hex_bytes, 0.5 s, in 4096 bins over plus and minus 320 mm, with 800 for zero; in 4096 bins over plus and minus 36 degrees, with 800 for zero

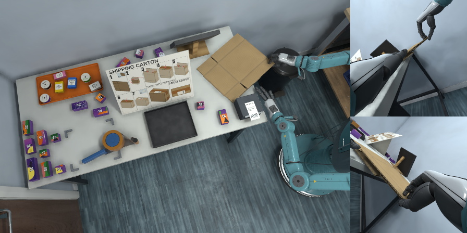R 549 1396 762, -51 83 22, -76 -55 34, 13, tips 18 25 125, 21 52 124, 3 52 123. L 505 1455 533, -11 87 47, 47 46 -75, 30, tips 55 -104 75, 27 -143 97, 4 -154 102. Base. Camera 2226, -1 96 30, 100 1 0

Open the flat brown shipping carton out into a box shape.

7C482A81B80780380CFFF7FE8088008008008008008008007F87EB84480D7DD7C2B0A800800800800800800800800800800800800
